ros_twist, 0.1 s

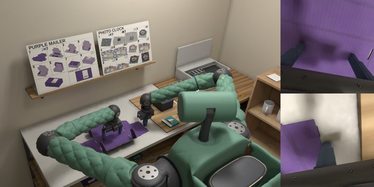R 752 -261 12, 0 0 -100, -1 -100 0, 0. L 776 -8 16, 10 0 -100, -1 -100 0, 109. Base. Camera -456 705 1285, 67 -50 -55, -58 -81 4

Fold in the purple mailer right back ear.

right_twist: {linear: {x: 0.002, y: 0.007, z: 0.037}, angular: {x: 0.69, y: 0.04, z: 0.00}}
right_gripper: {position: 0.000}
left_twist: {linear: {x: 0.005, y: 0.004, z: -0.005}, angular: {x: 0.00, y: 0.00, z: 0.00}}
left_gripper: {position: 0.110}
cmd_vel: {linear: {x: -0.001, y: -0.001}, angular: {z: -0.01}}
